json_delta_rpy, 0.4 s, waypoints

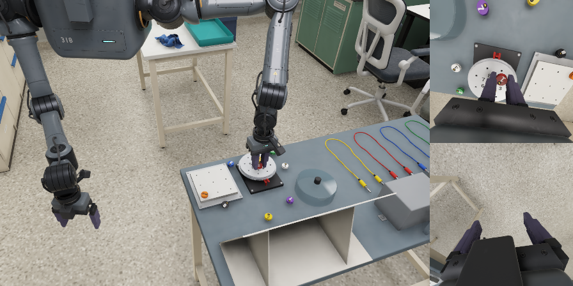R 463 -2 857, 0 0 -100, 0 -100 0, 94. L 218 561 910, 0 0 -100, 39 -92 0, 24. Base. Camera 1034 444 1717, -75 -4 -66, -6 100 1

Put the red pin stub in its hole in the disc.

{"left": {"position": {"x": 3.4, "y": 2.2, "z": -25.2}, "grip": 0.01}, "base": {"forward": -0.1, "left": 0.0, "turn_left": 0.0}}
